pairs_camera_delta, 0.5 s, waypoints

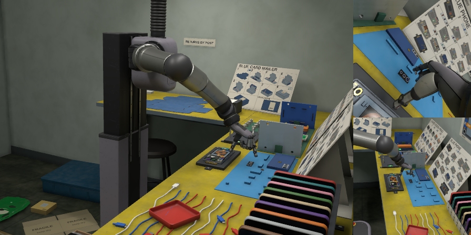R 254 132 1450, -7 98 19, 90 14 -42, 59, tips 12 -10 103, 13 88 104, 5 36 63, -9 34 56. Base. Camera 515, 4 -97 -24

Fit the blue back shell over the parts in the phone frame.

position x=+134 y=+4 z=+8 rotation rx=+2.8 ry=-0.3 rz=-1.8 grip=+1 thumb thumb_x=+0 thumb_y=+0 thumb_z=+0 index index_x=+0 index_y=+0 index_z=+0 middle middle_x=+0 middle_y=+0 middle_z=+0 ring ring_x=+0 ring_y=+0 ring_z=+0 | base forward=+0 left=+0 turn_left=+0.0
